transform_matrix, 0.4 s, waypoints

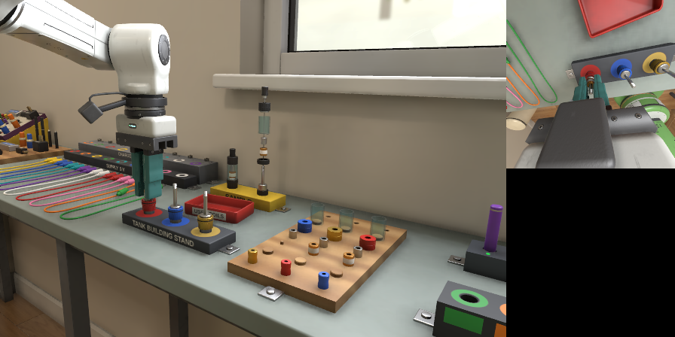R 647 463 60, -1 0 -100, 7 -100 0, 15. Base. Camera 277 -80 246, 74 63 -23, 65 -76 2
matrix: 0.998 0.068 -0.007 0.647 0.068 -0.998 0.000 0.463 -0.007 0.000 -1.000 0.060; gripper: 0.015
base: 0.000 0.000 0.000

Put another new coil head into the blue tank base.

matrix: 0.998 0.069 -0.006 0.647 0.069 -0.998 0.000 0.463 -0.006 0.000 -1.000 0.059; gripper: 0.026
